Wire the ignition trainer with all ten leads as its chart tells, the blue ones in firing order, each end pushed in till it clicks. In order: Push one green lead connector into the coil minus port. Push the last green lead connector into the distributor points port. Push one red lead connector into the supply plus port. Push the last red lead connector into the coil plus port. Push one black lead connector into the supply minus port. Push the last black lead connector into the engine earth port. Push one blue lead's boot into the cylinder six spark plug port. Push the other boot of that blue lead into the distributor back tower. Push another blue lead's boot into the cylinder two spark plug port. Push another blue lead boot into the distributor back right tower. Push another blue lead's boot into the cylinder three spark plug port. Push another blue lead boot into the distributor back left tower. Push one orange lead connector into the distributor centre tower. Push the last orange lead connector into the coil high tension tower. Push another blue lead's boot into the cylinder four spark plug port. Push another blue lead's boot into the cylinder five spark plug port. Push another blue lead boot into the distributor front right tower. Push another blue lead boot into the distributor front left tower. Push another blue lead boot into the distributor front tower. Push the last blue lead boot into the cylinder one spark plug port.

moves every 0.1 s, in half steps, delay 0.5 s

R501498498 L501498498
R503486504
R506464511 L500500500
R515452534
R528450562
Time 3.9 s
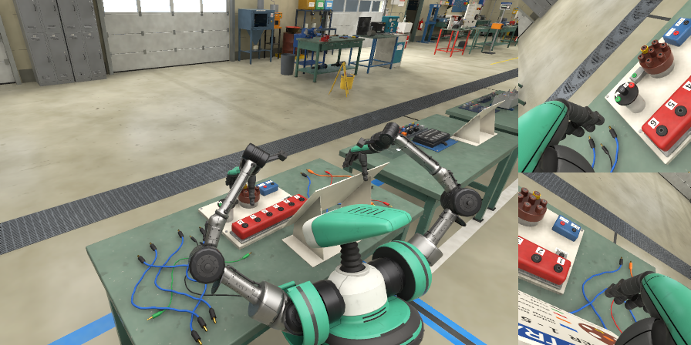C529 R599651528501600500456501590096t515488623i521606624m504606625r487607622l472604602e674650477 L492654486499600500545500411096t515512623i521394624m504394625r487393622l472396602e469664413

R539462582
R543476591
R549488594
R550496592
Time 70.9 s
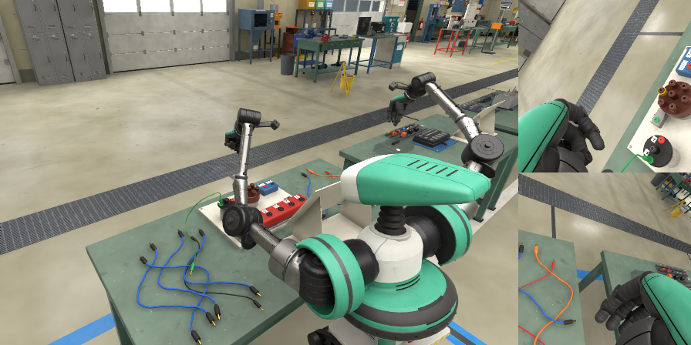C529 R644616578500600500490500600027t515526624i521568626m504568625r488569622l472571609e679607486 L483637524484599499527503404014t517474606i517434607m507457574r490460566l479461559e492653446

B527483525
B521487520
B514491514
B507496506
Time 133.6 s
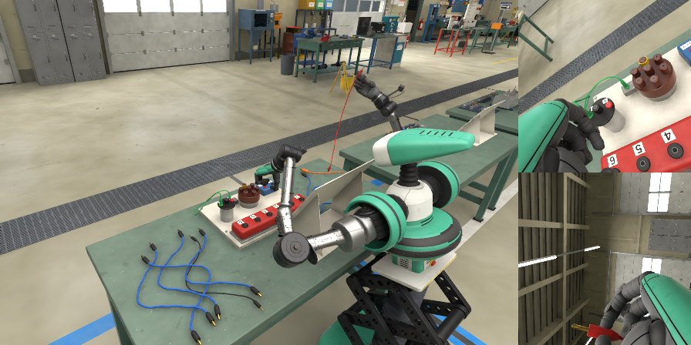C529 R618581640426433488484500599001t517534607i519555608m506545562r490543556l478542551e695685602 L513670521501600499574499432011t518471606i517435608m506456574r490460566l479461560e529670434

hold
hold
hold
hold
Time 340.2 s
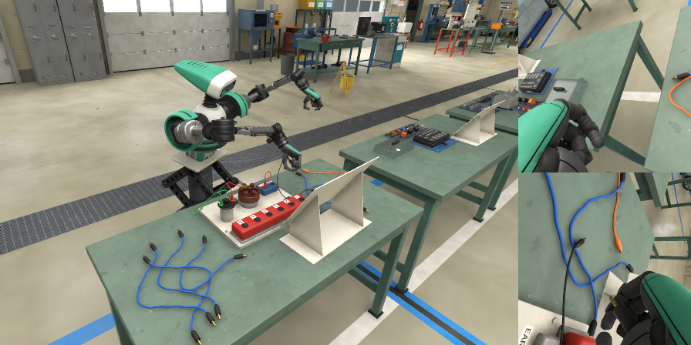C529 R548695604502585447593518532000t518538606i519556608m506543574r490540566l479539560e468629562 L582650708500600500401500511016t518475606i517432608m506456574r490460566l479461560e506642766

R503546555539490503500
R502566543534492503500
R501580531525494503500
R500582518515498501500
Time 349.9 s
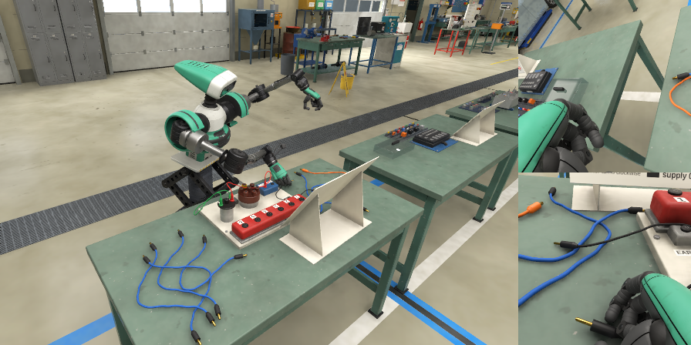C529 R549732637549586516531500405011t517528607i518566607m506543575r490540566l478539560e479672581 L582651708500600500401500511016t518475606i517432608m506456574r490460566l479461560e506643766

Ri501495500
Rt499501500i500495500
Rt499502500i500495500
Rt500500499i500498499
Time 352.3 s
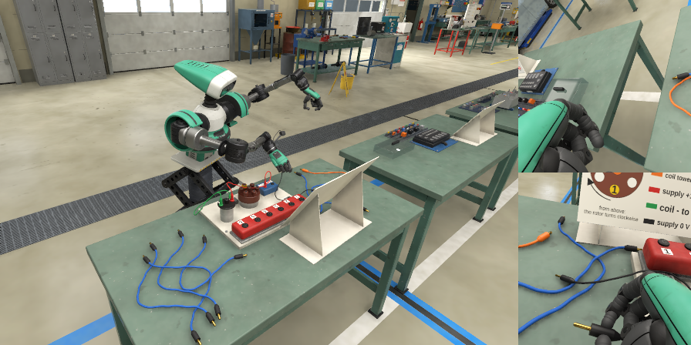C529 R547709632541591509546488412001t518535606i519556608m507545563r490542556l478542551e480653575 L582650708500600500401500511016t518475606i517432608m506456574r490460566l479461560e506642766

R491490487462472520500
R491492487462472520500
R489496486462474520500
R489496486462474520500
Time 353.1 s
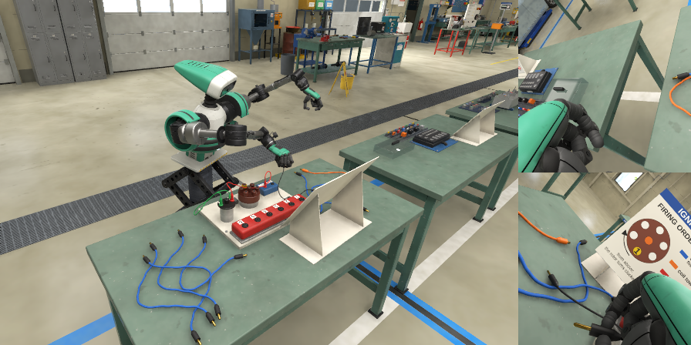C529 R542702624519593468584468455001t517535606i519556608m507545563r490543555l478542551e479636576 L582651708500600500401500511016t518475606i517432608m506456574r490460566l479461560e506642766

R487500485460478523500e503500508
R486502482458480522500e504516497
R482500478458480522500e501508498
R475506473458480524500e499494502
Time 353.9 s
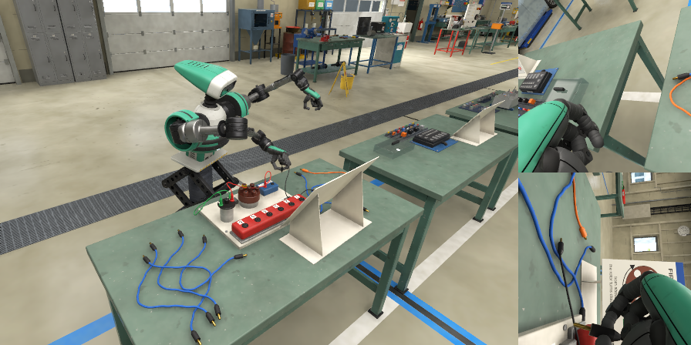C529 R536702616512564424599487504001t517535606i519556608m507545563r490543555l478542551e480633580 L582651708500600500401500511016t518475606i517432608m506456574r490460566l479461560e506643766

R480508482
R491504491
hold
hold
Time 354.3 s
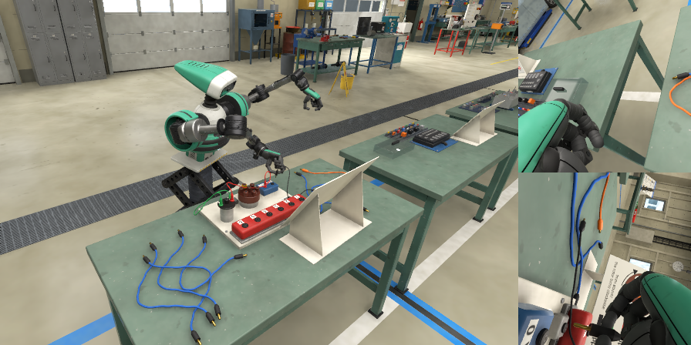C529 R529703608514549414599499516001t517535606i519556608m507545563r490543555l478542551e478629578 L582651708500600500401500511016t518475606i517432608m506456574r490460566l479461560e506643766

hold
hold
R499504502502500492500
R499508502501500483500
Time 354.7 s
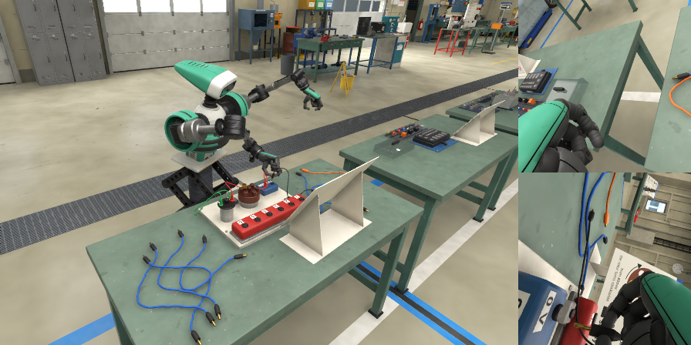C529 R526704605514548414599500516001t517535606i519556608m507545563r490543555l478542551e477629577 L582651708500600500401500511016t518475606i517432608m506456574r490460566l479461560e506643765

R499510502501498478500
R500510500500498480500
R500508500501500487500
R500502500
hold
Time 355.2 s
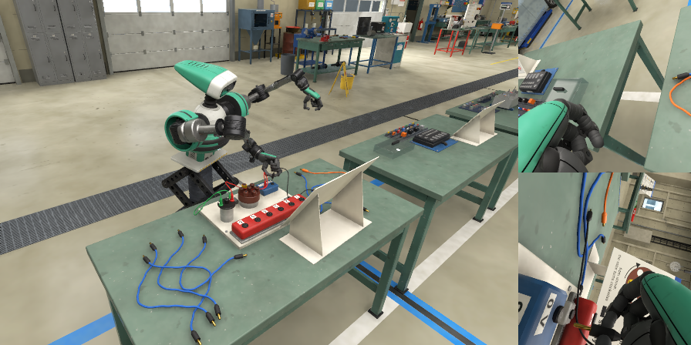C529 R526705606516548414599494515001t517535606i519556608m507545563r490543555l478542551e478630578 L582651708500600500401500511016t518475606i517432608m506456574r490460566l479461560e506643765

hold
hold
hold
hold
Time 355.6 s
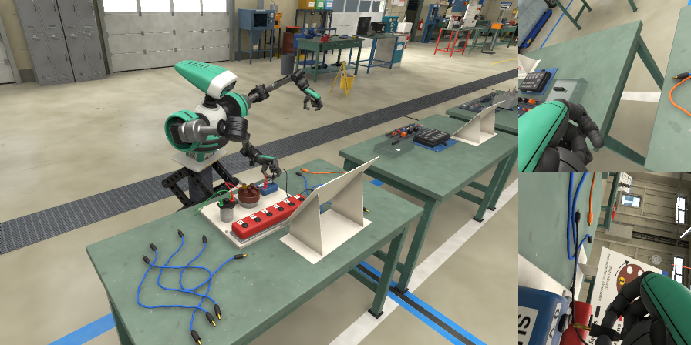C529 R526707606521547414598484515001t517535606i519556608m507545563r490543555l478542551e479632579 L582651708500600500401500511016t518475606i517432608m506456574r490460566l479461560e506643765

R498504499
R498508499
R498510499
R500508500
R500508500
R500506500e501510498
R499504502e500518491
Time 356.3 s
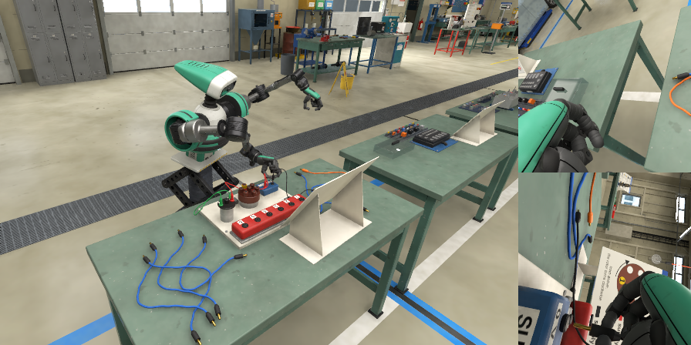C529 R526708606521547414598484515001t517535606i519556608m507545563r490543555l478542551e480633579 L582651708500600500401500511016t518475606i517432608m506456574r490460566l479461560e506643765

R498502504e500516491
R497502505
Rt501506498
R499504502t501505498
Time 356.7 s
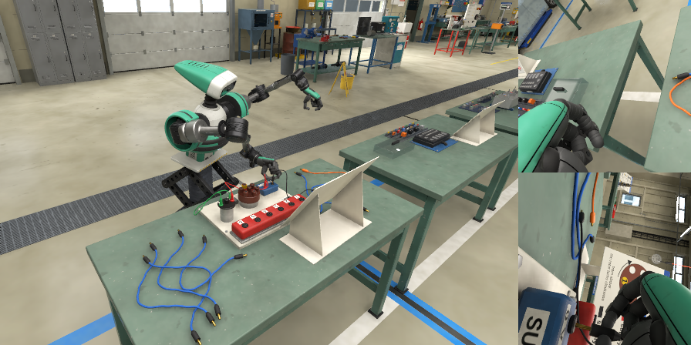C529 R526710606521547414598485515001t517535606i519556608m507545563r490543555l478542551e480634579 L582651708500600500401500511016t518475606i517432608m506456574r490460566l479461560e506643766

R500506500
R500506500t501506497i501493496
R500508500t502508497i502492496
R500508500t502509496i502491495e501516498
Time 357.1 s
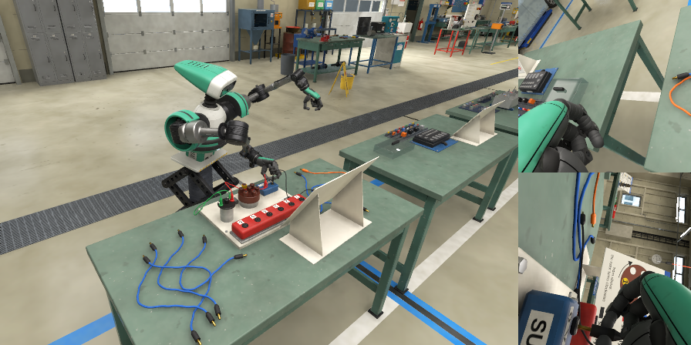C529 R526710607521547414598484515001t517535606i519556608m507545563r490543555l478542551e480636578 L582651708500600500401500511016t518475606i517432608m506456574r490460566l479461560e506643766

R500508500t502510495i502490494e500518496
Rt502511494i502489493e500512496
hold
Ri502489494
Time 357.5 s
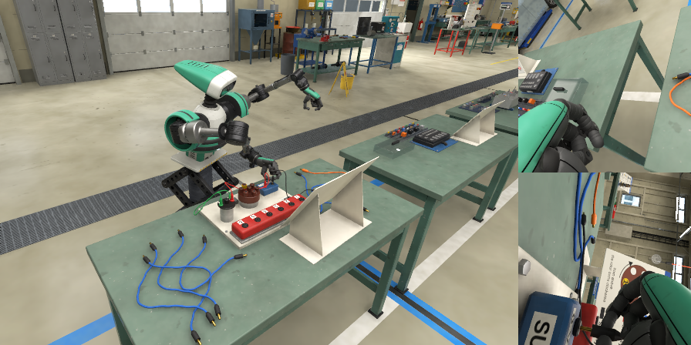C529 R526711607521547414598484515000t516535606i519556608m507545563r490543555l478542551e480637579 L582650708500600500401500511016t518475606i517432608m506456574r490460566l479461560e506643766

R500500500
R500502500499498497500t502514493i502487493
R497506501500496500500t502514492i499487491
R497506501i499487491
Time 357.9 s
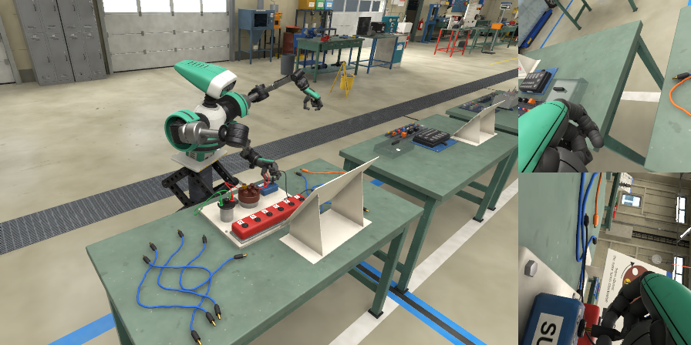C529 R526712607521547414598484515000t516535606i519555608m507545563r490543555l478542551e480639578 L582651708500600500401500511016t518475606i517432608m506456574r490460566l479461560e506643765

R498506499500500500500
R500508500500504500500
R500508500500506500500
R500510500
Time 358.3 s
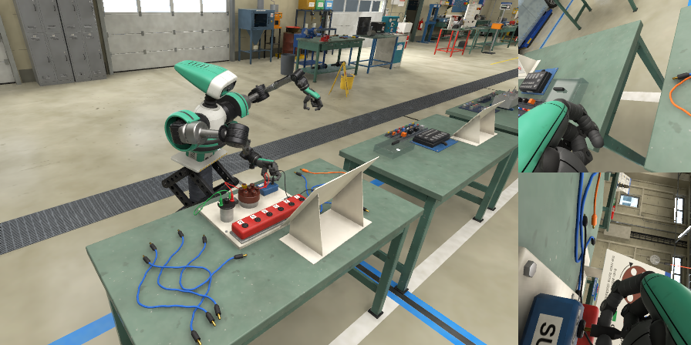C529 R526712607523547414597484517000t516535606i520555608m507545563r490543555l478542551e480639578 L582650708500600500401500511016t518475606i517432608m506456574r490460566l479461560e506643765

R498510499499500502500
R498512499499496502500
R498514499499494502500
R498514499
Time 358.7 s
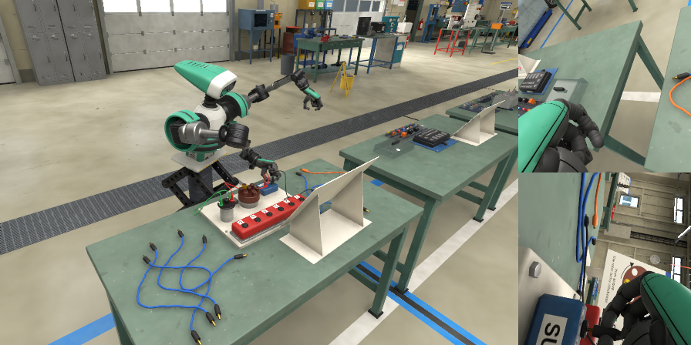C529 R526712607521547414598483515000t515536606i519555607m507545563r490543555l478542551e481640578 L582650708500600500401500511016t518475606i517432608m506456574r490460566l479461560e506643765

R498514499
R500512500500502500500
R500512500
R500514500
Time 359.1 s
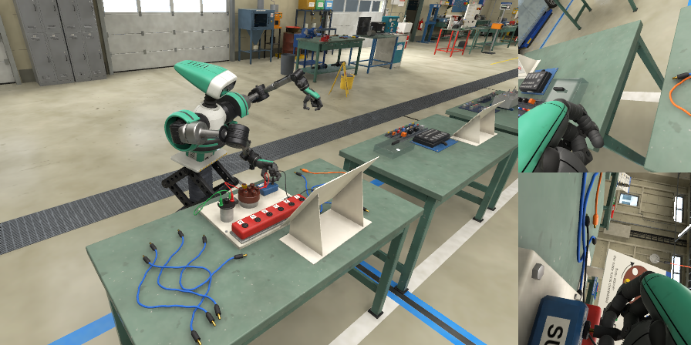C529 R526713607522546414597483516000t514536605i519555607m507545563r490543555l478542551e481640578 L582650708500600500401500511016t518475606i517432608m506456574r490460566l479461560e506643765

hold
hold
R498502499i502487493
R497492501t505510495i501490495m500500501r500499502l500500501
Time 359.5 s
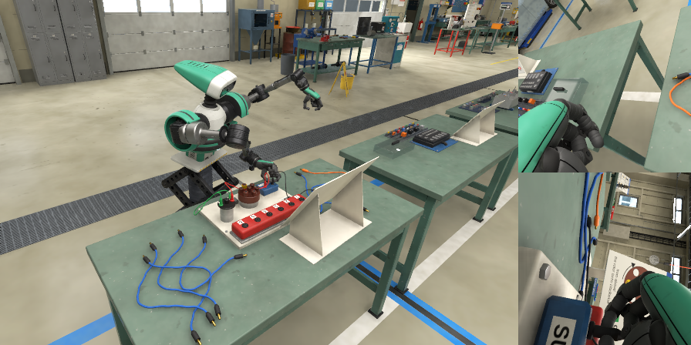C529 R526714607522546414597483516000t514536605i519555607m507545563r490543555l478542551e481641579 L582650708500600500401500511016t518475606i517432608m506456574r490460566l479461560e506643765

R491476514499500502500t504502499i500500499m500499506r500498506l501497503
R485456522499502502500t502495502i499508500m500498506r500499506l501498507
R475426510504508502500t500494500i499509499m500499508r500498508l501498507e487446494
R467412486510514507500i499508500r500499505e470430470
R469414459517522510500i500503501m500501505r500499503e452426451 Le498494499
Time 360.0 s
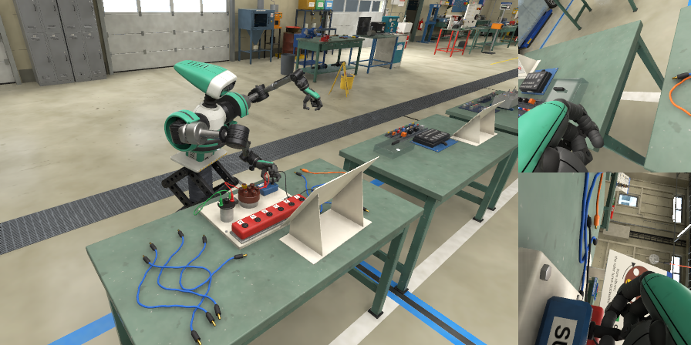C529 R526714607522547414597483516000t515536606i519555607m507545563r490543555l478542551e481640579 L582651708500600500401500511016t518475606i517432608m506456574r490460566l479461560e506643765

R473424441523528513500r500500501l500500501e440436439
R474434433527530513500r500500501e429438435 Le503504499
R474438428528530511500e416428445
R472446427531530510500e408440446
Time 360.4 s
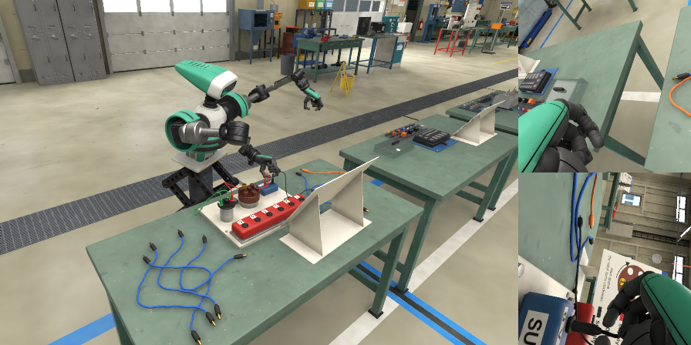C529 R522703609518549415598485512007t518531607i518563607m507543571r490540564l479539558e478631576 L582650709500600500401500511016t518475606i517432608m506456574r490460566l479461560e506642766

R473452425533530509500
R472458423535528505500
R471462420537528502500
R471466420537526497500
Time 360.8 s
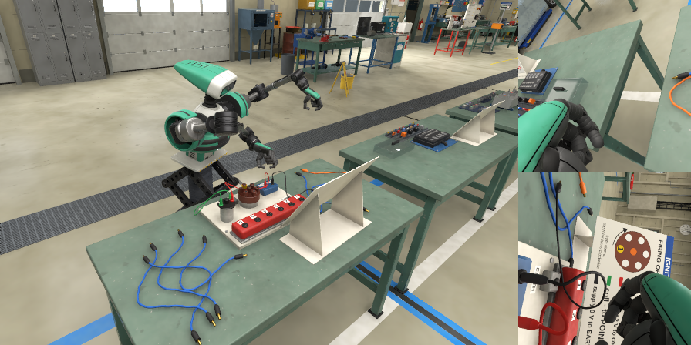C529 R516688596497564423599493491010t517529606i518565608m507544574r490540566l478539559e463616563 L582650708500600500401500511016t518475606i517432608m506456574r490460566l479461560e506643766

R469468419537524496500
R468468418535522492500
R467468416534522489500
R465468415532520484500
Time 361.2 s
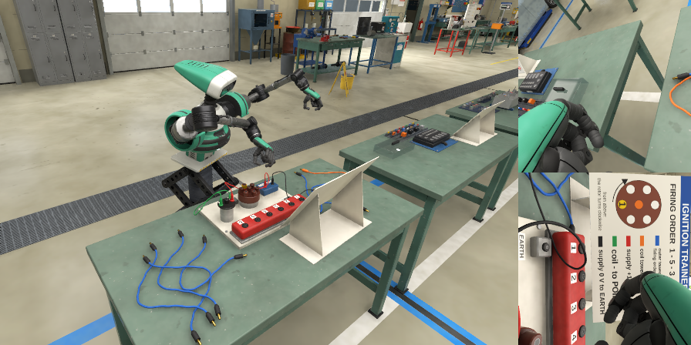C529 R509679581480580444595503470010t517529606i518564608m507544574r490540566l478539559e441614549 L582650708500600499401500511016t518475606i517432608m506456574r490460566l479461560e506643766

R464466412529520481500
R462462411524518478500
R462460416520516476500
R466464427515514478500
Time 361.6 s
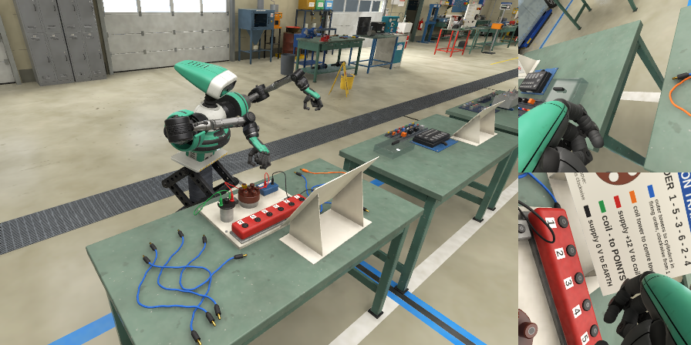C529 R502672564476593472589509456010t517529606i518564608m507544574r490540566l478539559e418623538 L582650708500600499401500511016t518475606i517432608m506456574r490460566l479461560e506643766

R474468439509512482500
R482478458505506489500
R491488476502502496500
R498494490
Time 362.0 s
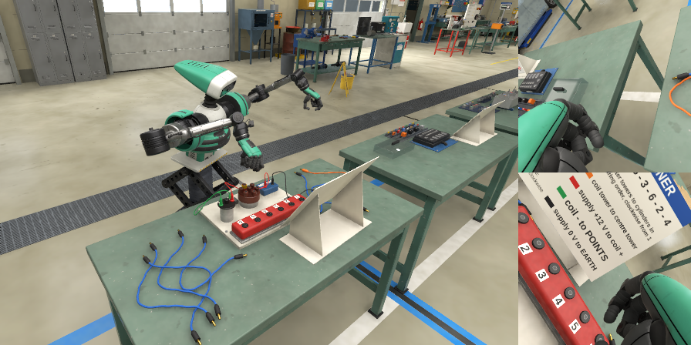C529 R496666548487599492584507446010t517529606i518564608m507544574r490540566l478539559e402633536 L582650708500600500401500511016t518475606i517432608m506456574r490460566l479461560e506643766

hold
hold
hold
hold
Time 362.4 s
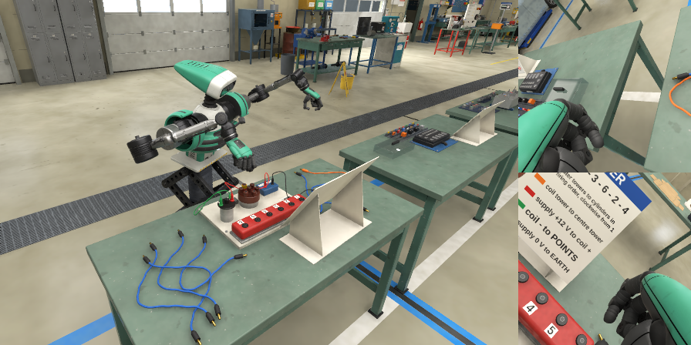C529 R490659534500600501580501440010t517529606i518564608m507544574r490540566l478539559e390640538 L582650708500600500401500511016t518475606i517432608m506456574r490460566l479461560e506643766

B500500499
B502501491
B505503476
B509505460
B512507447
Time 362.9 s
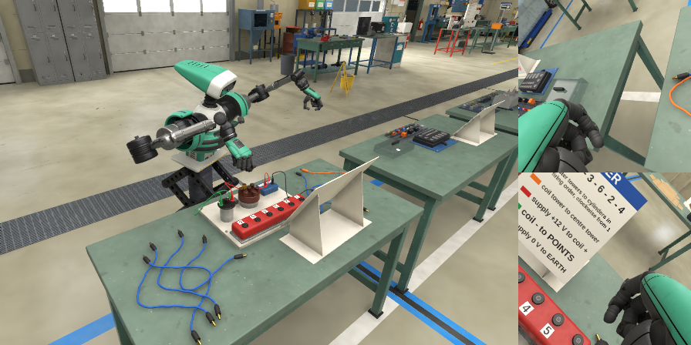C529 R489658533500600501580501440010t517529606i518564608m507544574r490540566l478539559e391640538 L582650708500600500401500511016t518475606i517432608m506456574r490460566l479461560e506643766

B514507437
B514508432
B514508433
B513507439
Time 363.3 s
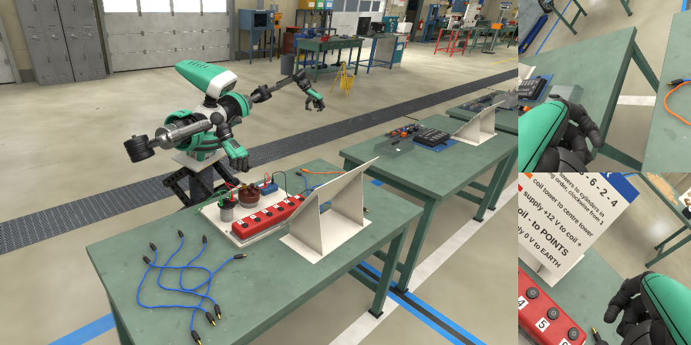C529 R483658530500600501576501434010t517529606i518564608m507544574r490540566l478539559e385640541 L587650698500600499401500517016t518475606i517432608m506456574r490460566l479461560e515643760

B511506449
B508505463
B505502480
hold
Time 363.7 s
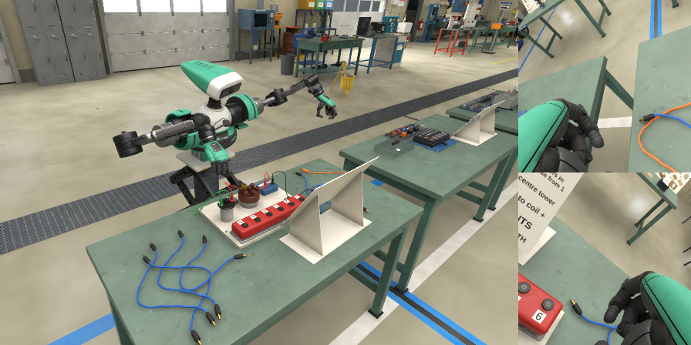C529 R463658521500600501562501421010t517529606i518564608m507544574r490540566l478539559e369640551 L598651666500600500407500536016t518475606i517432608m506456574r490460566l479461560e539643741

hold
hold
hold
hold
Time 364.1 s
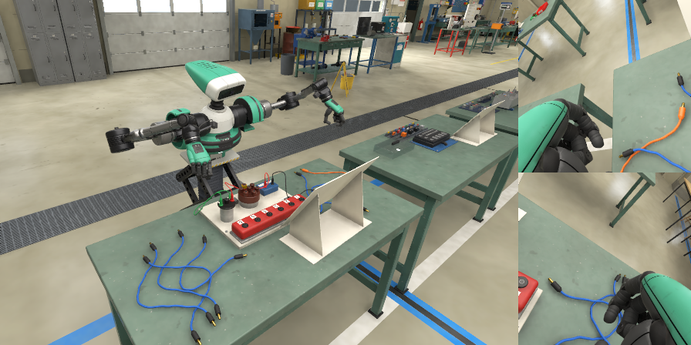C529 R452658518500600501552501415010t517529606i518564608m507544574r490540566l478539559e361640558 L602651647500600500411500546016t518475606i517432608m506456574r490460566l479461560e552643728

hold
hold
hold
Lt500501502i499498503
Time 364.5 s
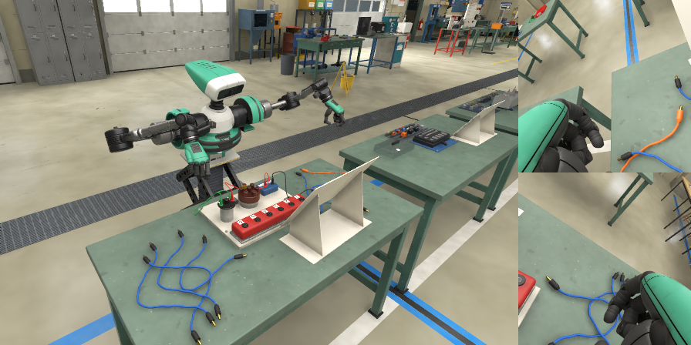C529 R451658518500600501552501415010t517529606i518564608m507544574r490540566l478539559e361640558 L601650647500600500411500546016t518475606i517432608m506456574r490460566l479461560e552643728

Lt500507510i498490512
Lt500520517i497476517
Lt500529515i499469512
Lt498528507i500475503
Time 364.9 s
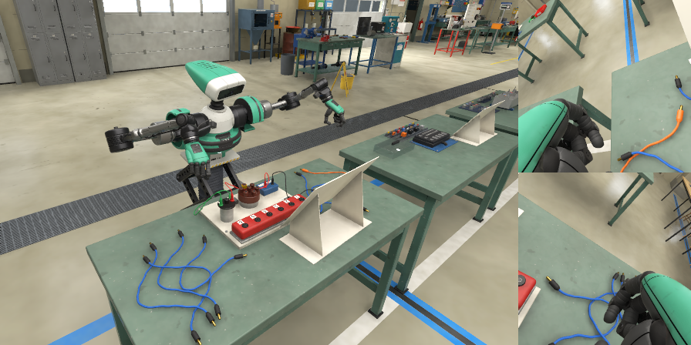C529 R451658518500600501552501415010t517529606i518564608m507544574r490540566l478539559e361640558 L601650647500600500411500546016t518475606i517432608m506456574r490460566l479461560e552643728

Lt499519500
Lt498508499
Lt498504499i500498500
Lt499501500
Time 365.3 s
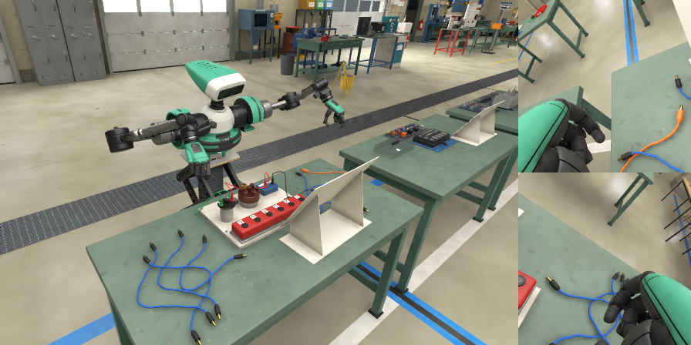C529 R451658518500600501552501415010t517529606i518564608m507544574r490540566l478539559e361640558 L601651647500600500411500546047t518493623i514407625m506456574r490460566l479461560e552643728

hold
L500500500502502501500t500497501i500503501
L498502499505510503500t500492501i500507501
L499506497511520505500t500487501i500511501
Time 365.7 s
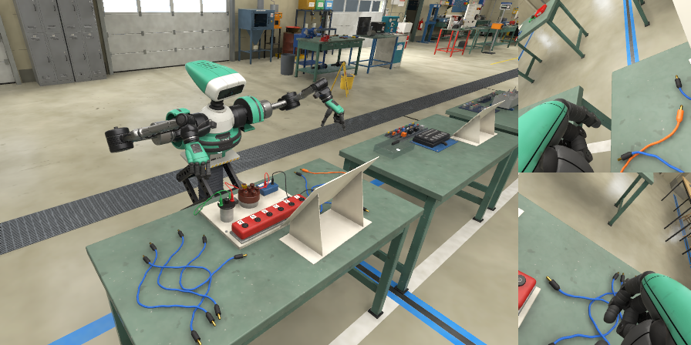C529 R451658518500600501552501415010t517529606i518564608m507544574r490540566l478539559e361640558 L601650647500600500411500546072t515512623i515394624m506456574r490460566l479461560e552643728

L497514492517530506500t500488500i500510500
L493524486523540508500t500489500
L490530484523544508500t500488500i500507499
L488532483523546508500t500486500i500511500
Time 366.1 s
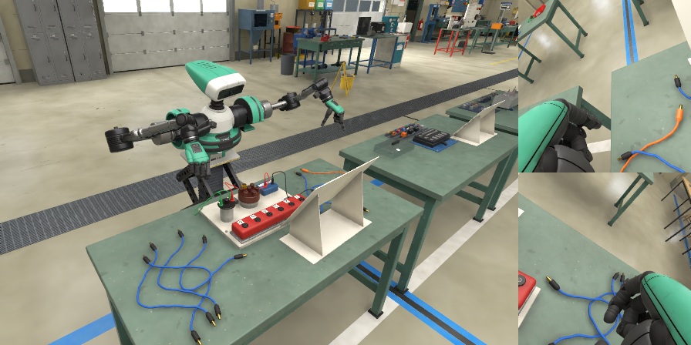C529 R451658518500600501552501415010t517529606i518564608m507544574r490540566l478539559e361640558 L601651647499600501413498549067t515509624i515400625m506456574r490460566l479461560e553645726

L486534482521546508500t500488500i500512500
L485536480519548507500t500490500i500512500e510510474
L485536480517548506500t500491500i500512500e507504481
L484536482517548506500t500492500i500512500e507506481
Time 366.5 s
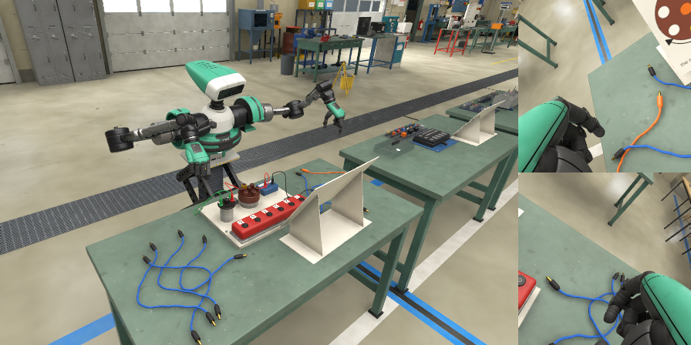C529 R451658518500600501552501415010t517529606i518564608m507544574r490540566l478539559e361640558 L600655645496599517430485569046t515494624i515411625m506456574r490460566l479461560e559654716

L482536483514548507500t500492500i500506500e507510477
L483534481514548507500t500497500i500505500e507502481
L483532481514550504500t500497500i500502500
L484534483514550504500t500496499i501507499r500500499l500500499
